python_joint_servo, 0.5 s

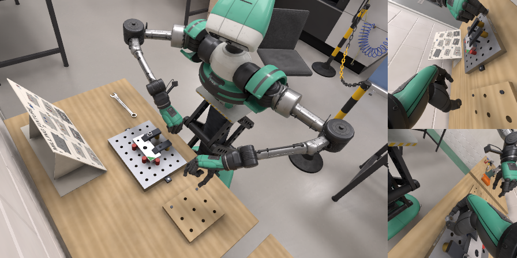R joints 98 41 -101 119 106 -49 -32, 334 16 90, 0 -1 -100, -21 98 -1, 4, tips 15 33 124, 16 60 125, 7 43 65, -9 41 57, -21 41 53. L joints 76 99 -80 129 104 -24 -58, 452 278 150, 57 2 -82, -35 91 -22, 32, tips 15 -14 124, 15 -79 125, 6 -44 74, -10 -40 66, -21 -39 60. Torso joints 275. Base. Camera 850 564 970, -51 -43 -75, -75 64 14
right.servo_j([1.707, 0.718, -1.764, 2.085, 1.842, -0.847, -0.559])
right.gripper.move(0.004)
right.move_thumb(0.015, 0.033, 0.124)
right.move_index(0.016, 0.060, 0.125)
right.move_middle(0.007, 0.043, 0.065)
right.move_ring(-0.009, 0.041, 0.057)
right.move_little(-0.021, 0.041, 0.053)
left.servo_j([1.334, 1.733, -1.398, 2.256, 1.813, -0.419, -1.012])
left.gripper.move(0.032)
left.move_thumb(0.015, -0.014, 0.124)
left.move_index(0.015, -0.079, 0.125)
left.move_middle(0.006, -0.044, 0.074)
left.move_ring(-0.010, -0.040, 0.066)
left.move_little(-0.021, -0.039, 0.060)
torso.move(0.275)
base.move(0.000, 0.000, 0.000)

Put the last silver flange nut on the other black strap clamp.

right.servo_j([1.643, 0.585, -1.653, 1.852, 2.068, -1.116, -1.038])
right.gripper.move(0.000)
right.move_thumb(0.017, 0.044, 0.121)
right.move_index(0.017, 0.050, 0.122)
right.move_middle(0.007, 0.045, 0.063)
right.move_ring(-0.010, 0.043, 0.056)
right.move_little(-0.021, 0.041, 0.051)
left.servo_j([1.337, 1.735, -1.394, 2.257, 1.815, -0.423, -1.010])
left.move_thumb(0.015, -0.015, 0.124)
torso.move(0.273)
